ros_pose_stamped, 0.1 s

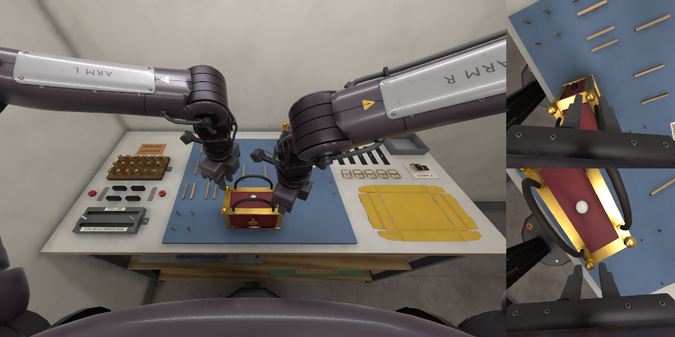R 360 -83 164, 0 0 -100, 89 -45 0, 24. L 434 81 163, 0 0 -100, 89 -45 0, 24. Base. Head 0 50. Camera 132 0 589, 64 0 -77, 0 -100 0
right_pose: {position: {x: 0.3600, y: -0.0829, z: 0.1641}, orientation: {x: -0.851, y: -0.525, z: 0.002, w: 0.001}}
right_gripper: {position: 0.0243}
left_pose: {position: {x: 0.4343, y: 0.0809, z: 0.1634}, orientation: {x: 0.853, y: 0.523, z: -0.002, w: 0.001}}
left_gripper: {position: 0.0243}
base: {forward: 0.0000, left: 0.0000, turn_left: 0.000}
head: {pan: 0.001, tilt: 0.872}

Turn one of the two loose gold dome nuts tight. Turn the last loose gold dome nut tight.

right_pose: {position: {x: 0.3604, y: -0.0829, z: 0.1535}, orientation: {x: -0.702, y: -0.712, z: 0.002, w: 0.001}}
left_pose: {position: {x: 0.4347, y: 0.0809, z: 0.1526}, orientation: {x: 0.701, y: 0.713, z: -0.002, w: 0.001}}
